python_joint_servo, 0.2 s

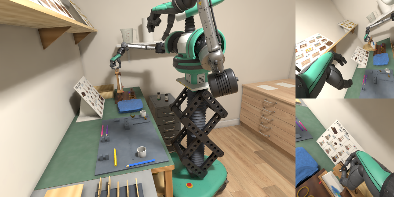R joints 28 82 -15 86 98 -64 -24, 494 -494 1063, 2 3 -100, 94 34 3, 9, tips 16 30 107, 18 63 109, 6 45 65, -10 42 57, -21 41 52. L joints 30 58 41 120 117 -98 -8, 300 303 1326, 30 -40 -87, -51 71 -50, 57, tips 15 -11 124, 23 -83 126, 6 -82 126, -10 -40 66, -21 -39 59. Torso joints 318. Base. Camera 488 1039 1315, -16 -93 -34, -98 19 -8
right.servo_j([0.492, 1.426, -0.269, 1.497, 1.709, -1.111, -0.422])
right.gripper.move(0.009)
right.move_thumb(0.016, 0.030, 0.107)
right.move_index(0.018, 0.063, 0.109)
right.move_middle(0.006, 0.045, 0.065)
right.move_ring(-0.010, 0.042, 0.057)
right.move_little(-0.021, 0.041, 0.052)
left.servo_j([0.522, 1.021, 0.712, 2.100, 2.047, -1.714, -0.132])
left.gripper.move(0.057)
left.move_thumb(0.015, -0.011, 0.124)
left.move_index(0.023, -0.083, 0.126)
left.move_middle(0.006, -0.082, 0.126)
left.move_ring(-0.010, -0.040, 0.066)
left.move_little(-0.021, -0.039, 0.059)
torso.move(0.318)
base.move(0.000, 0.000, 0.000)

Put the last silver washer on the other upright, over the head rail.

right.servo_j([0.477, 1.434, -0.269, 1.501, 1.717, -1.098, -0.418])
right.gripper.move(0.000)
right.move_thumb(0.016, 0.032, 0.105)
right.move_index(0.019, 0.057, 0.106)
right.move_ring(-0.011, 0.042, 0.058)
left.move_little(-0.021, -0.040, 0.059)
